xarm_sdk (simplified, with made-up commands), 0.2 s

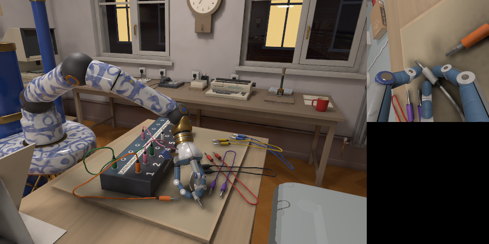R 731 22 30, 50 -45 -74, -56 49 -67, 23, tips 0 -21 146, 17 8 146, -17 7 147. Base. Camera 983 -508 478, -45 81 -36, 87 49 1
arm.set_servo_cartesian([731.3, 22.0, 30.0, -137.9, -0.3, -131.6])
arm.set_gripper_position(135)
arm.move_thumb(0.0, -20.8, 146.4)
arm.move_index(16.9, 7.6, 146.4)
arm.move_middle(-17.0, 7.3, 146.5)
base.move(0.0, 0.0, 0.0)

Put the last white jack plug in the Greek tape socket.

arm.set_servo_cartesian([731.9, 21.1, 27.4, -138.0, -0.4, -131.6])
arm.set_gripper_position(1)
arm.move_thumb(0.0, -20.9, 146.4)
arm.move_index(2.9, 2.1, 140.9)
arm.move_middle(-1.9, 1.8, 140.0)
base.move(-0.1, 0.1, 0.0)
